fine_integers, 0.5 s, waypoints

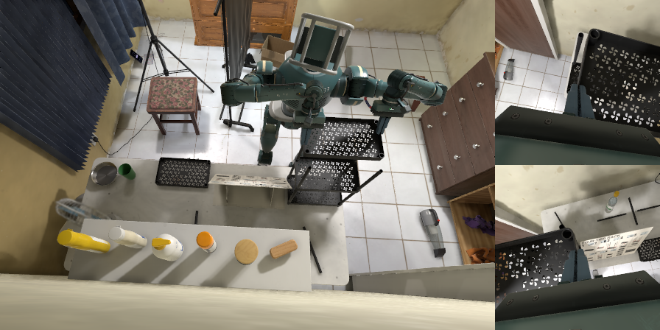R 403 -44 615, 49 0 -87, 1 -100 0, 2. L 334 263 613, 50 0 -87, 1 -100 0, 2. Base. Camera 927 -257 1582, -39 0 -92, -6 100 2
40333,-4444,61498,30394,133,7924,242,33429,26326,61340,-30326,-98,-8129,242,0,0,0

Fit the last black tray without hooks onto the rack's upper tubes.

40467,-4616,61457,30351,83,7964,47,33519,26412,61335,-30281,-183,-8034,47,-6,2579,-3
